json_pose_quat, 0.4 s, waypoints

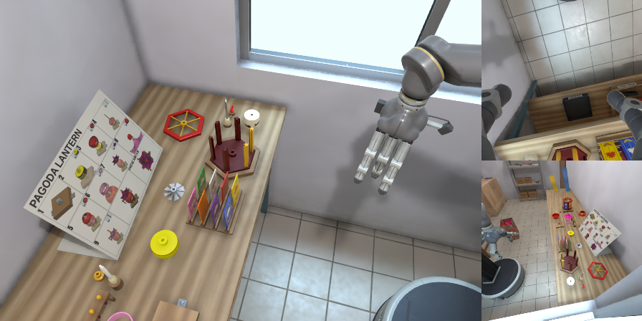R 547 -147 252, 0 3 -100, 17 98 3, 120, tips 0 -75 176, 30 125 157, 0 69 178, -30 125 157. Base. Camera 662 511 970, 25 -55 -79, -92 -38 -2
{"arm": {"position": [0.547, -0.147, 0.252], "rotation": [0.000, 0.086, 0.996, 0.016], "gripper": 0.120, "thumb": [0.000, -0.075, 0.176], "index": [0.030, 0.125, 0.157], "middle": [0.000, 0.069, 0.178], "ring": [-0.030, 0.125, 0.157]}, "base": [0.000, 0.000, 0.000]}

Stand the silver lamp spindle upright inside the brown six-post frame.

{"arm": {"position": [0.554, -0.251, 0.224], "rotation": [0.006, 0.196, 0.980, 0.031], "gripper": 0.093, "thumb": [0.000, -0.064, 0.176], "middle": [0.000, 0.049, 0.178]}}
